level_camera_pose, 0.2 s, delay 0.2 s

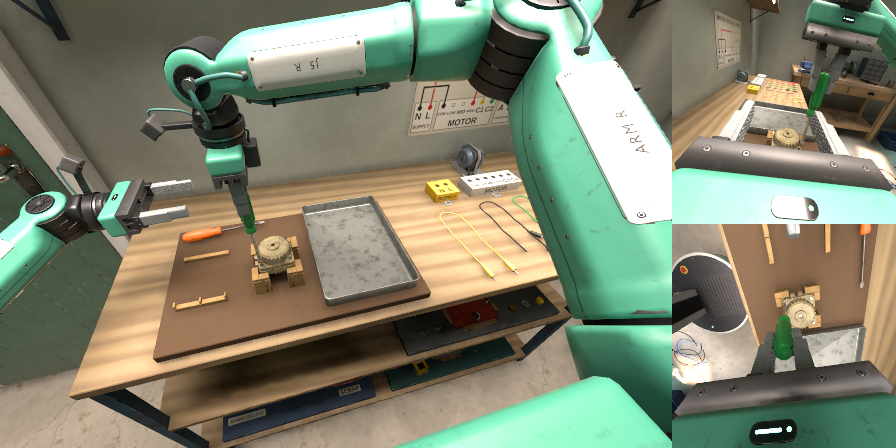R -163 305 382, 0 100 0, -26 0 97, 21. L -291 323 421, 97 -2 26, 26 0 -97, 75. Base. Camera 581, 0 68 73, 100 0 0
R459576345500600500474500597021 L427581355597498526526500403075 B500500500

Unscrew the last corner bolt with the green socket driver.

R459576346500600500561500579000
